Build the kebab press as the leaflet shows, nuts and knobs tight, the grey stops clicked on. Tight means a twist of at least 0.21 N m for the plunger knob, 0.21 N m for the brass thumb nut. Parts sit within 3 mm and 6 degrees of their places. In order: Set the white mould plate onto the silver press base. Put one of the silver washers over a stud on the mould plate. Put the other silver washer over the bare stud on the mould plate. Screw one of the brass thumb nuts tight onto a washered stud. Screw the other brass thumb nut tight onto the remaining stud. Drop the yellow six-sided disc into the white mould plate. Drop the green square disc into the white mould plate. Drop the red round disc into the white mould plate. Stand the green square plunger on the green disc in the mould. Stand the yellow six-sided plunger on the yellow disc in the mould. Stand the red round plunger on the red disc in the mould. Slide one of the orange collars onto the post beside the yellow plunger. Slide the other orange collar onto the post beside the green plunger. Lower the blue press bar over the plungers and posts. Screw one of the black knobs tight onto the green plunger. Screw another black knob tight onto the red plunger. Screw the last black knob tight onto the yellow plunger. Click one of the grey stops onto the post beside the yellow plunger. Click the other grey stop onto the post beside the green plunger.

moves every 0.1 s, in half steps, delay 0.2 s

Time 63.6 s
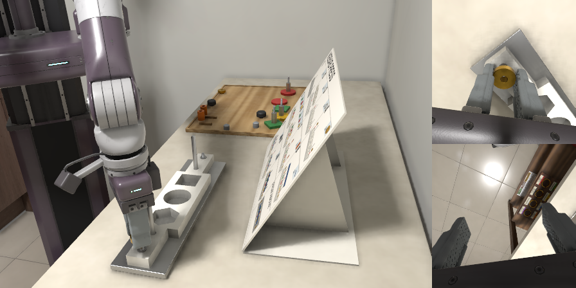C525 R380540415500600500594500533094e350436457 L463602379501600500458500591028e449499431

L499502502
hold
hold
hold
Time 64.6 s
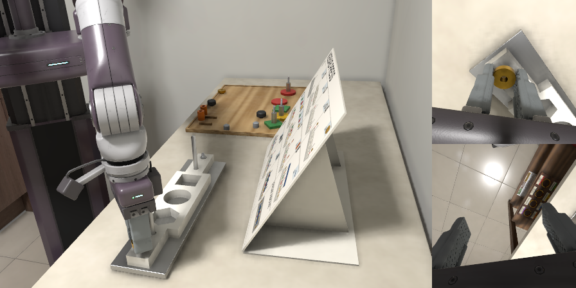C525 R380540415500600500594500533094e350436457 L464604379501600500458500591028e449502431

L499502502500544500500
L499502502500582500500
L500502503500600500500
L500502503500606500500
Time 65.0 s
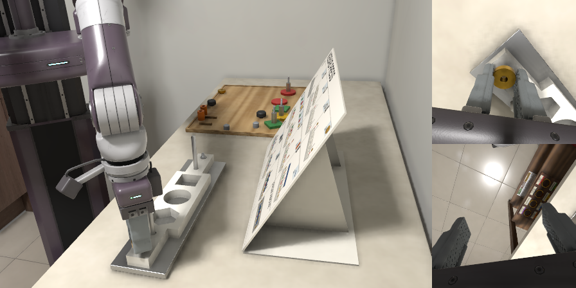C525 R380540415500600500594500533094e351436457 L464604379501600500470500595028e449502431

L500502503500608500500
L500502503502606501500
L500502503502606501500
L500502503500608500500
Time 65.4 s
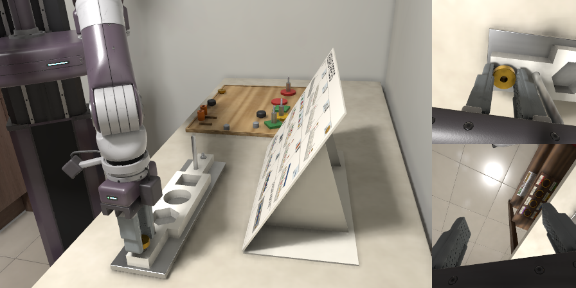C525 R380540415500600500594500533094e351436457 L464604379501600499542500591028e449501431

L500502503500608500500
L500502503500606500500
L502502501500606500500
L502502501500606500500
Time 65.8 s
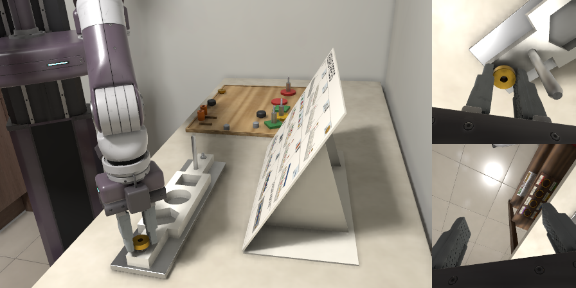C525 R380540415500600500594500533094e351436457 L464604380500600500593500536028e449502431

L500502500499606502500
L500502500500606503500
L500502500500608500500
L500502500500608500500
